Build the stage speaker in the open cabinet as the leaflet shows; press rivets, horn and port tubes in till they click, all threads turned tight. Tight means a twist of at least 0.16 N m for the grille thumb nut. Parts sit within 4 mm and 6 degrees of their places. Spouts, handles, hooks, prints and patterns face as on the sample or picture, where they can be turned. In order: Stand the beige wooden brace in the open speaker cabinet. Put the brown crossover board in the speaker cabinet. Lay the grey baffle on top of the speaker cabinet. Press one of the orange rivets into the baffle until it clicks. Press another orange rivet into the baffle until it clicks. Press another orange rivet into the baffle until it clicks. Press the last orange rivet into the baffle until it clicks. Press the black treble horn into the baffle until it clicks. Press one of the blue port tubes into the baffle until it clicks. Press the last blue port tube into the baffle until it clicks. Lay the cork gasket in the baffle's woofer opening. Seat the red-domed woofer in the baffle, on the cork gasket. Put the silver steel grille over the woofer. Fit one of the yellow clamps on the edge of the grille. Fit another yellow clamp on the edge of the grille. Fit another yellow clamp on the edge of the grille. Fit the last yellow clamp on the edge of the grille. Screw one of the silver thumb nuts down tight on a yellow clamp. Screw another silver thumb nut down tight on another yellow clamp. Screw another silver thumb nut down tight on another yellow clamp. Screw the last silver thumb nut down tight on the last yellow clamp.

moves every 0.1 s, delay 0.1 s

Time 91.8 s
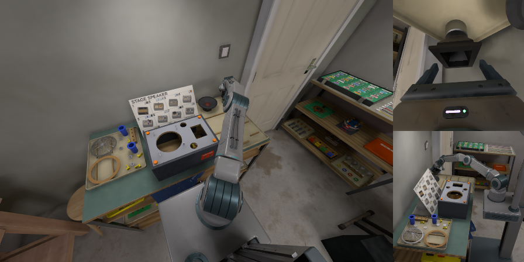C550 R563661492516574565403500524102e545597369

R500502499
hold
hold
R500500500500500500460
R500499500500500500460
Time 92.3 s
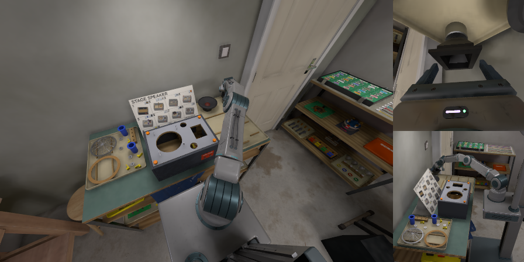C550 R563661492516574566403500524102e545596369

R500500500500500500460
R500500500500500500490
R500500500500500500490
R500500500500500500490
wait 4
R500497500
R500492500500501500500
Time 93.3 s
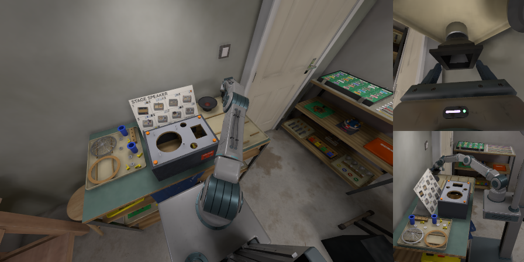C550 R563661492516574565403500524086e545596369

R498485497500503500500
R496479491500505500500
R492475483499509500500
R490473475499513499500
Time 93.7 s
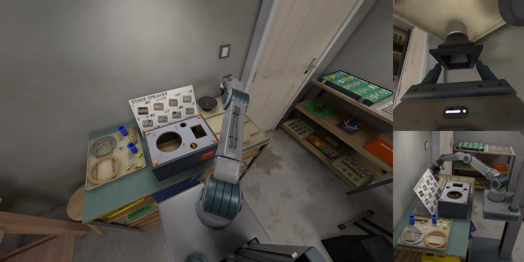C550 R561654489521574564405500531086e542587367

R487474469499517499500
R486475464500520499500
R485477463500521500500e462461485
R485477463500522500500
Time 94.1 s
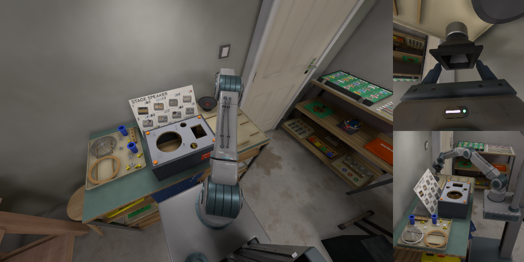C550 R556644475537574556416501554086e527568361

R485478463500522500500
R483479463500521500500
R482481463500521501500
R483482463500521501500
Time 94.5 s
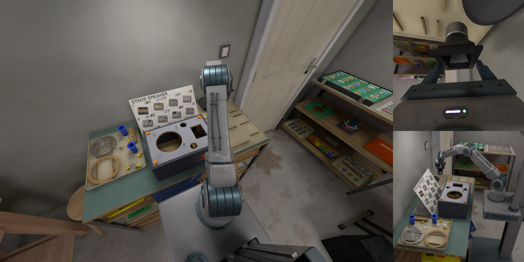C550 R550636460551575542436500577086e514558355

R483483463500521501500
R482483463500521501500
R482484463500521501500
R482485464500521501500
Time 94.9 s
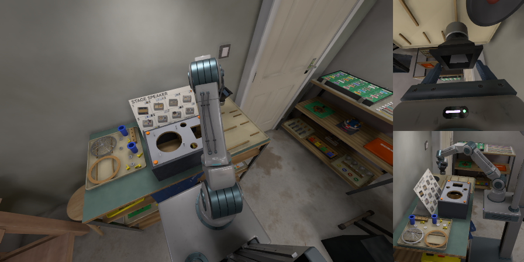C550 R543630445560576526460499592086e506552348

R482487464500521501500
R482486464500521500500e490492490
R481488464500521500500
R481488465500521500500
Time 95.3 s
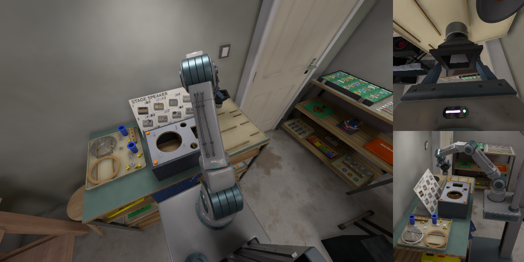C550 R536624431564576508489499599086e501548344

R481489464500521501500
R480489464500521500500
R481490464500521500500
R480492465499521500500
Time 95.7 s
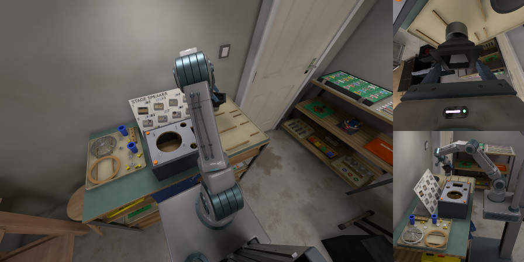C550 R529620416563577490518499598086e497545339

R480493465499521500500
R480493465500521499500
R479493465500521499500
R479494466500521499500
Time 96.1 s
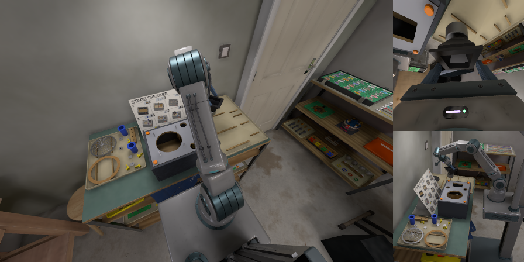C550 R521617402558576471546499589086e495543336

R480495466499521499500
R480496466499521499500
R479497466499520500500
R479497466500520500500
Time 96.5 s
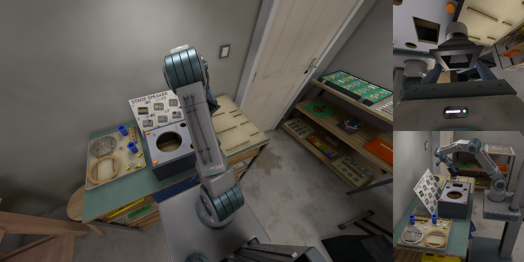C550 R513616388548575455569499572086e493541332

R479498467499521500500
R480500468499520500500
R482503473499518500500
R485506477499514500500e503495494
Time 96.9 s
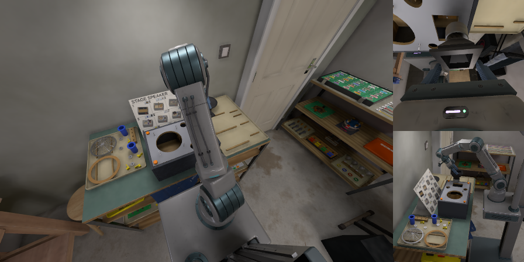C550 R505616375534575443586499550086e493538327

R490508485499509500500
R495508492499505500500
R498505498500503500500
hold
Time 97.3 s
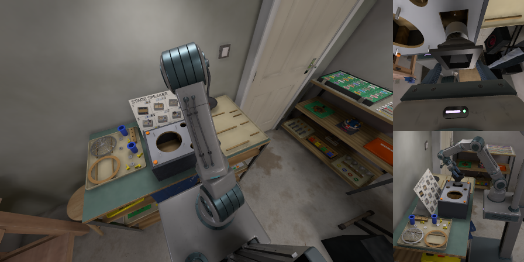C550 R503619370528574439591500542086e494537327

hold
R501499500
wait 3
R500503500499500501500
R501507499498499502500
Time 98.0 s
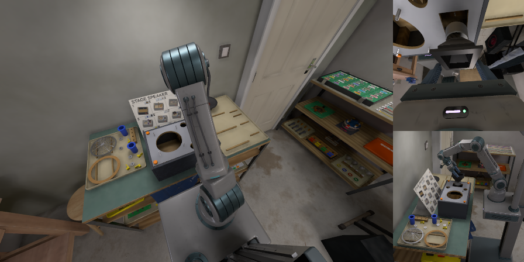C550 R503619370528574439591500541086e494537327

R501509500
R500509500500500501500
R500514500
R500522500
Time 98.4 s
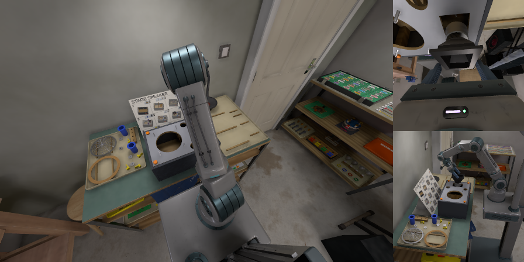C550 R503623370527574439591502542086e493539329

R500528500
R500530500
R500530500
R500528500
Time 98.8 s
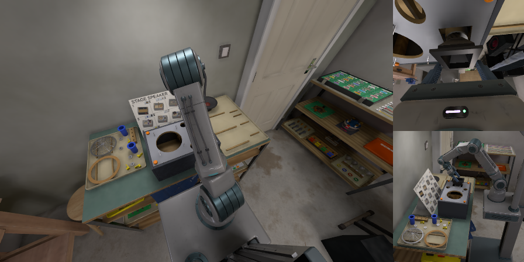C550 R503634370526574438591502542086e491543334

R500522500
R500515500
R500510500
R500508500
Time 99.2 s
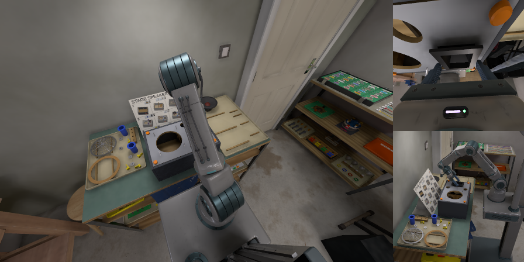C550 R503643370526574439591502542086e489546337

R501507499
R501508498
R501511498
R502514497
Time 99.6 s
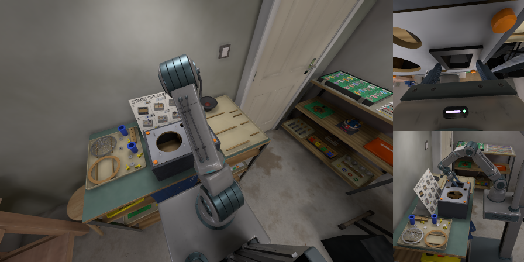C550 R503645371527574438591502542086e489547338

hold
hold
hold
R501507498
R500501500
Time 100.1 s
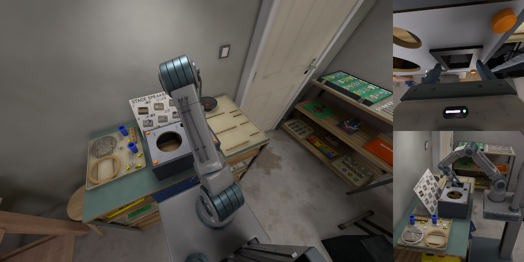C550 R503645371527574438591502542086e489547338

R500499500
R500498500
hold
hold
hold
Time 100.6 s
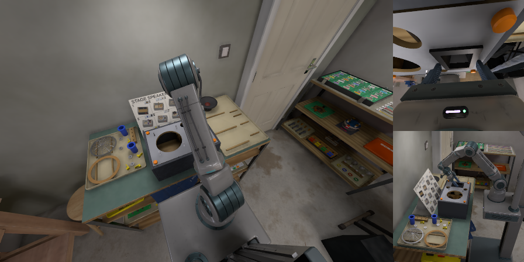C550 R503644370527574438591502542086e489547337

R500498500500500500512
hold
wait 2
R500499500
R501496500
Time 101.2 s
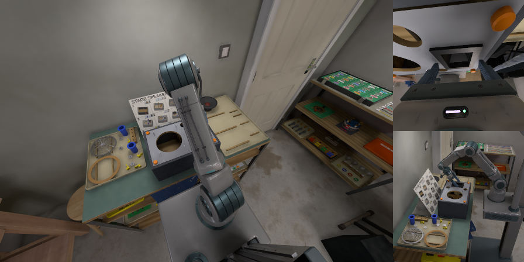C550 R503644370527574438591502542098e489547337

R501489500
R500481500
R497474500500499501500
R494470500501498501500
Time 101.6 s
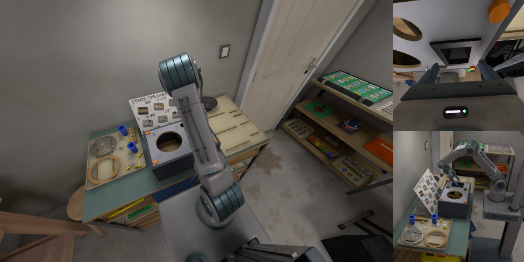C550 R503638370527574438591502542098e490543334

R486474500502495502468
R476482500503492504500e501489486
R464492501504488506500
R454500502505486508500
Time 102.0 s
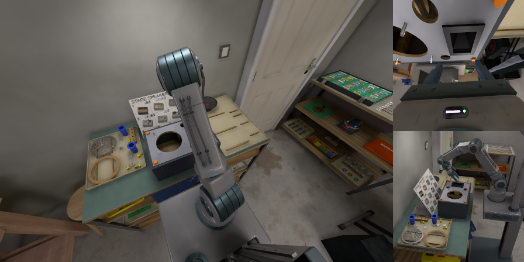C550 R496629370528577443587504549066e490539328

R446505501506484509500
R443506501506483509500
R443506501506483510500
R442506500506483510500
